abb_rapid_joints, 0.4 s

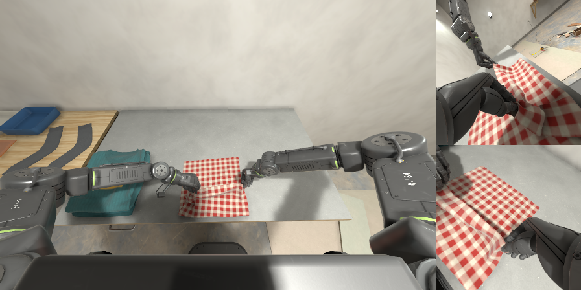R joints 77 41 -124 102 66 -33 65, 397 -123 877, -50 18 -85, 85 27 -45, 0, tips 13 39 105, 18 44 106, 2 39 105, -10 38 102, -23 40 92. L joints 56 49 -103 98 115 -27 -70, 374 105 871, -7 -16 -98, -6 99 -16, 0, tips 13 -31 105, 18 -42 106, 5 -41 107, -11 -38 102, -23 -40 91. Torso joints 867. Base. Head 0 52. Camera 129 0 1530, 61 0 -79, 0 -100 0
T_ROB_R: MoveAbsJ [77.1,41.4,-124.1,102.0,66.1,-32.7,64.8], vmax, fine, tool0;
T_ROB_R: g_MoveTo 0.0;
T_ROB_R: Set_thumb [12.8,39.0,104.7];
T_ROB_R: Set_index [18.4,44.4,106.2];
T_ROB_R: Set_middle [1.9,39.2,105.3];
T_ROB_R: Set_ring [-10.4,38.0,102.4];
T_ROB_R: Set_little [-22.8,40.0,92.0];
T_ROB_L: MoveAbsJ [56.4,49.2,-102.7,97.7,114.8,-26.8,-69.5], vmax, fine, tool0;
T_ROB_L: g_MoveTo 0.0;
T_ROB_L: Set_thumb [12.8,-31.1,105.1];
T_ROB_L: Set_index [17.7,-42.3,105.5];
T_ROB_L: Set_middle [4.6,-41.1,106.6];
T_ROB_L: Set_ring [-10.8,-38.1,102.5];
T_ROB_L: Set_little [-23.4,-40.2,91.3];
Set_torso [866.8];
Set_base [0.0,0.0,0.0];
Set_head [0.0,51.9];

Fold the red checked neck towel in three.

T_ROB_R: MoveAbsJ [73.6,33.0,-124.4,89.3,71.0,-35.4,63.9], vmax, fine, tool0;
T_ROB_R: Set_thumb [17.4,73.8,85.0];
T_ROB_R: Set_index [15.2,21.1,94.8];
T_ROB_R: Set_middle [5.0,30.0,99.6];
T_ROB_R: Set_ring [-10.3,38.8,102.4];
T_ROB_R: Set_little [-22.7,40.0,92.0];
T_ROB_L: MoveAbsJ [56.0,42.8,-105.0,88.5,114.1,-25.6,-69.5], vmax, fine, tool0;
T_ROB_L: Set_thumb [17.4,-67.3,84.6];
T_ROB_L: Set_index [15.5,-21.1,94.4];
T_ROB_L: Set_middle [4.2,-29.9,100.3];
T_ROB_L: Set_ring [-10.7,-38.9,102.4];
T_ROB_L: Set_little [-23.3,-40.1,91.3];
Set_base [0.0,-0.1,0.0];
